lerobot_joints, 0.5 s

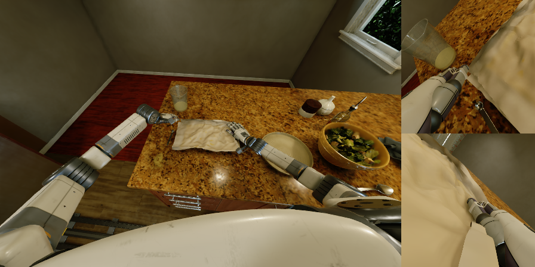R joints 15 43 -41 76 13 -9 36, 590 -309 870, 37 9 -93, 90 22 38, 30, tips 56 104 75, 26 143 97, 5 153 102, -17 144 98, -40 123 85. L joints 49 24 -58 75 43 -60 15, 641 99 981, -8 5 -100, -89 45 9, 30, tips 55 -104 74, 27 -143 97, 4 -154 101, -18 -145 97, -40 -123 85. Torso joints 895. Base. Head -9 53. Camera 122 -11 1598, 59 -10 -80, -16 -99 0
{"right_j1.pos": 15.1, "right_j2.pos": 42.9, "right_j3.pos": -41.2, "right_j4.pos": 76.1, "right_j5.pos": 13.2, "right_j6.pos": -8.7, "right_j7.pos": 36.2, "right_grip.pos": 31, "right_thumb_x.pos": 55.9, "right_thumb_y.pos": 103.6, "right_thumb_z.pos": 74.7, "right_index_x.pos": 26.3, "right_index_y.pos": 143.2, "right_index_z.pos": 97.0, "right_middle_x.pos": 4.5, "right_middle_y.pos": 153.1, "right_middle_z.pos": 102.3, "right_ring_x.pos": -17.4, "right_ring_y.pos": 144.5, "right_ring_z.pos": 97.8, "right_little_x.pos": -40.1, "right_little_y.pos": 122.6, "right_little_z.pos": 85.4, "left_j1.pos": 49.0, "left_j2.pos": 23.5, "left_j3.pos": -58.4, "left_j4.pos": 74.7, "left_j5.pos": 42.9, "left_j6.pos": -59.9, "left_j7.pos": 15.3, "left_grip.pos": 31, "left_thumb_x.pos": 55.1, "left_thumb_y.pos": -103.7, "left_thumb_z.pos": 74.4, "left_index_x.pos": 26.9, "left_index_y.pos": -143.3, "left_index_z.pos": 96.9, "left_middle_x.pos": 4.4, "left_middle_y.pos": -153.6, "left_middle_z.pos": 101.5, "left_ring_x.pos": -17.7, "left_ring_y.pos": -145.1, "left_ring_z.pos": 97.4, "left_little_x.pos": -39.6, "left_little_y.pos": -122.6, "left_little_z.pos": 84.8, "t1.pos": 895.0, "forward.pos": 0.0, "left.pos": 0.0, "turn_left.pos": 0.0, "pan.pos": -9.1, "tilt.pos": 53.1}

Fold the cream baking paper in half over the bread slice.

{"right_j1.pos": 16.3, "right_j2.pos": 43.3, "right_j3.pos": -43.1, "right_j4.pos": 75.6, "right_j5.pos": 14.4, "right_j6.pos": -9.6, "right_j7.pos": 36.3, "right_grip.pos": 15, "right_thumb_x.pos": 56.5, "right_thumb_y.pos": 103.7, "right_thumb_z.pos": 74.2, "right_index_x.pos": 26.2, "right_index_y.pos": 140.2, "right_index_z.pos": 99.9, "right_middle_x.pos": 5.0, "right_middle_y.pos": 148.3, "right_middle_z.pos": 107.3, "right_ring_x.pos": -16.9, "right_ring_y.pos": 143.7, "right_ring_z.pos": 98.8, "right_little_x.pos": -40.1, "right_little_y.pos": 122.6, "right_little_z.pos": 85.3, "left_j1.pos": 52.9, "left_j2.pos": 28.1, "left_j3.pos": -56.3, "left_j4.pos": 73.6, "left_j5.pos": 54.7, "left_j6.pos": -63.6, "left_j7.pos": 0.9, "left_grip.pos": 30, "left_thumb_x.pos": 55.2, "left_thumb_y.pos": -103.7, "left_thumb_z.pos": 74.4, "left_index_x.pos": 26.9, "left_index_y.pos": -143.2, "left_index_z.pos": 97.1, "left_middle_x.pos": 4.5, "left_middle_y.pos": -153.6, "left_middle_z.pos": 101.6, "left_ring_x.pos": -18.0, "left_ring_y.pos": -144.8, "left_ring_z.pos": 97.6, "left_little_x.pos": -39.5, "left_little_y.pos": -122.6, "left_little_z.pos": 84.7, "t1.pos": 894.7, "forward.pos": 0.0, "left.pos": 0.0, "turn_left.pos": 0.0, "pan.pos": -9.2, "tilt.pos": 53.1}
